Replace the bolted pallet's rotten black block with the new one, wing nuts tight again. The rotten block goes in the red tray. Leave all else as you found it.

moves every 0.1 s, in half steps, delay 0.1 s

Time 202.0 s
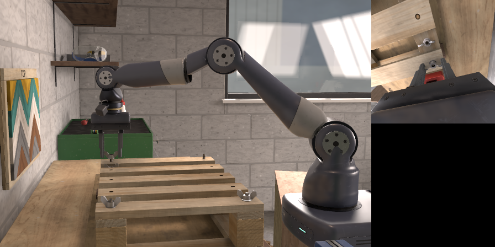C507 R445561555499600501401499483040e527487541

R504502500498582500500
R504502500498602500500
R504502500500598500500
R504500500500564500500
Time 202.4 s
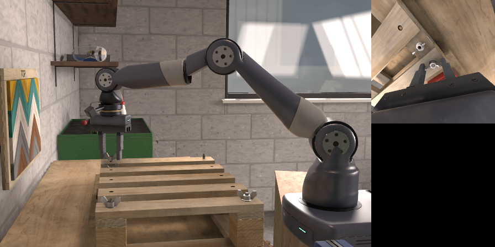C507 R444562555499600500405499532040e527488541

hold
hold
hold
R504500500500502500513
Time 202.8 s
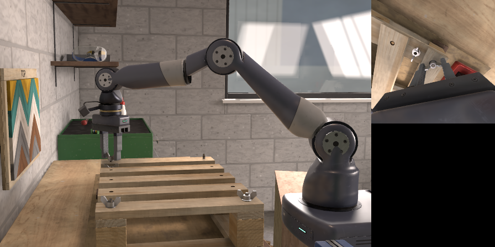C507 R445562555499600500418499557040e527488541

hold
R502500502
hold
R498498494
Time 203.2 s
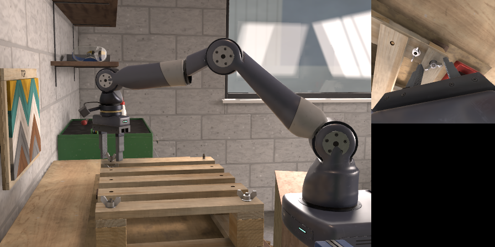C507 R445563555499600501418499558053e527488541

R493498482
R495498476
R509498478
R524498499500496500500
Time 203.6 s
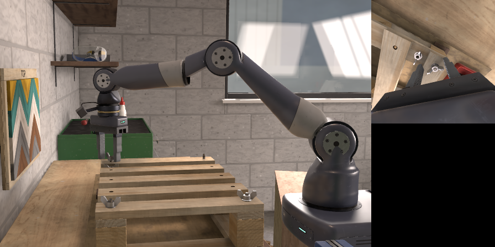C507 R443563552499600501418499558053e526488539

R535498531500490500500
R544498542500486500500
R549498530500486500500
R546498502500486500500
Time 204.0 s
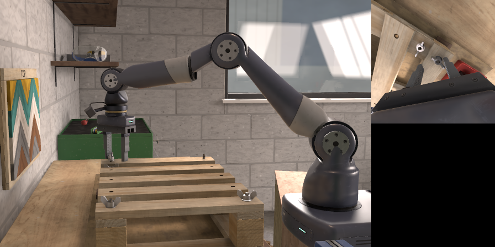C507 R450563556499600501415499552053e531483541

R539500480500486500500
R520498461500486500500
R496498446500486500500
R476498453500486500500
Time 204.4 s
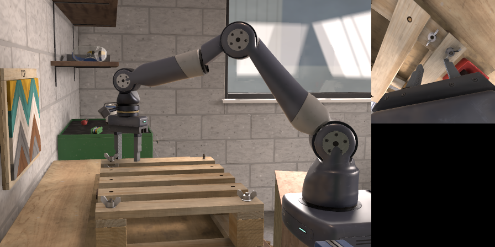C507 R457563553499600500410499543054e537477539

R463498472500484498500
R460500500500484500500
R465500524500486500500
R480498545500486500500
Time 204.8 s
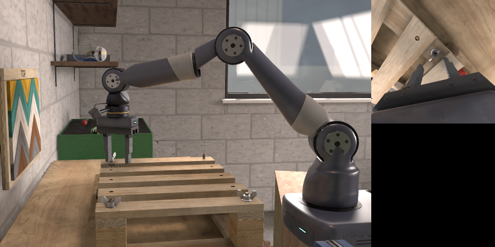C507 R450563547500600501405499533053e531482537

R501498560500486502500
R523498559500486502500
R538498544500486500500
R545498516500486500500
